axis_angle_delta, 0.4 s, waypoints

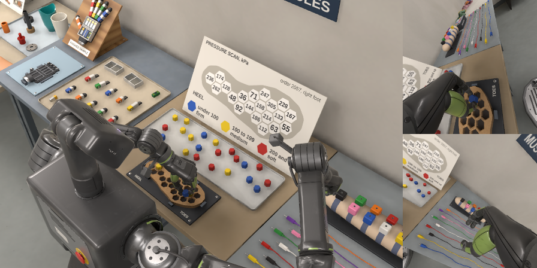R 423 -332 360, -18 3 -98, 98 -2 -18, 38, tips 15 21 124, 24 73 125, 6 73 125, -10 40 66, -21 39 59. L 372 88 64, 0 0 -100, -50 86 0, 6, tips 15 -32 124, 15 -63 126, 6 -44 69, -10 -41 61, -22 -40 56. Base. Camera -285 -708 1373, 48 51 -71, 70 -71 -4

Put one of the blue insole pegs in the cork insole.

right position: 0.1 0.0 0.0; gripper: 3.8; thumb: 0.0 0.0 0.0; index: 0.0 0.1 0.0; middle: 0.0 0.0 0.0; ring: 0.0 0.0 0.0; little: 0.0 0.0 0.0
left position: -0.6 0.6 -1.8; rotation: 0.07 0.26 0.96 0.8; gripper: 0.0; thumb: 0.2 -0.6 -0.1; index: 0.1 0.6 -0.2; middle: 0.0 0.0 0.0; ring: 0.0 0.0 0.0; little: 0.1 -0.1 -0.1
base: 0.0 0.0 0.0
